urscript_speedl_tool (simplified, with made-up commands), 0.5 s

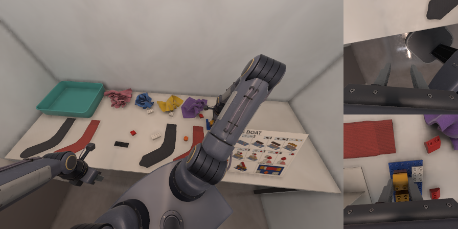R 297 742 458, 1 100 0, 10 0 99, 31. L -341 609 91, 0 100 0, 94 0 -35, 44. Base. Head -33 55. Camera 811, 0 82 58, 100 0 0

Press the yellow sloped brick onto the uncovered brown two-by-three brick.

right: speedl(in_tool([0.002, -0.006, 0.021, 0.00, 0.00, 0.00]), a=5)
right: rq_move(253)
left: speedl(in_tool([0.000, 0.000, 0.000, 0.00, 0.00, 0.00]), a=5)
left: rq_move(153)
set_base([0.000, 0.000, 0.000])
set_head([0.00, 0.00])
